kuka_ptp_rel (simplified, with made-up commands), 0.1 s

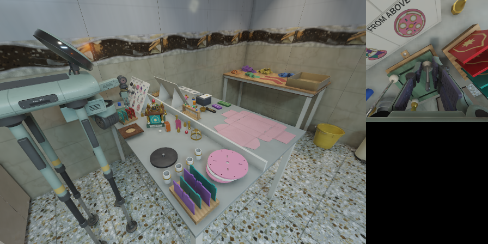R joints -111 101 76 112 74 99 28, 486 351 85, -1 0 -100, -53 -85 0, 22. Torso joints 574. Base. Camera 72 -1001 663, 53 68 -51, 77 -63 -4

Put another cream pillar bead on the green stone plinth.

PTP_REL {A1 -0.07, A2 -0.56, A3 0.87, A4 0.42, A5 0.83, A6 -0.63, A7 -0.10}
GRIP(13.9)
